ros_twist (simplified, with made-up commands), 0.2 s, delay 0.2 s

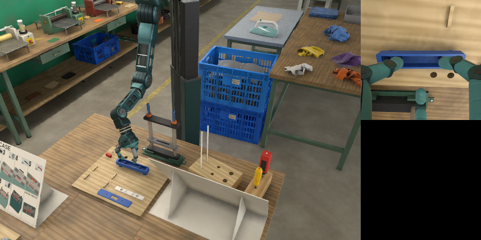R 339 342 108, 0 0 -100, 22 -98 0, 64, tips 0 -40 153, 35 20 152, -35 20 152. Base. Camera 527 1504 1166, -30 -75 -59, -92 39 -2

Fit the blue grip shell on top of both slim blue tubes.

twist: {linear: {x: 0.000, y: 0.000, z: 0.000}, angular: {x: 0.00, y: 0.00, z: 0.00}}
gripper: {position: 0.064}
thumb: {thumb_x: 0.000, thumb_y: 0.000, thumb_z: 0.000}
index: {index_x: 0.000, index_y: 0.000, index_z: 0.000}
middle: {middle_x: 0.000, middle_y: 0.000, middle_z: 0.000}
cmd_vel: {linear: {x: 0.000, y: 0.000}, angular: {z: 0.00}}
